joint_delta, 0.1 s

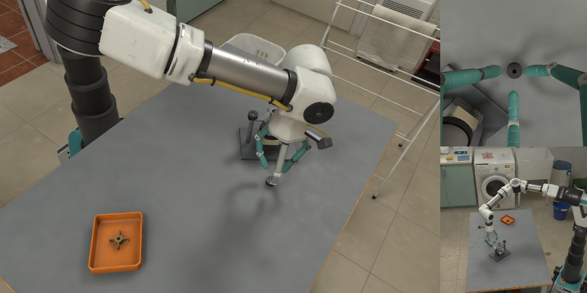R joints -46 92 26 72 -82 70 -15, 391 -666 51, -1 0 -100, -100 5 1, 35, tips 0 -24 199, 20 12 199, -21 12 199. Torso joints 427. Base. Camera 64 -1062 706, 27 59 -76, 94 -34 7

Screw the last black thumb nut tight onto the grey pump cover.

R497500495499505490461499t500501500i500500500m500499500 B500500500
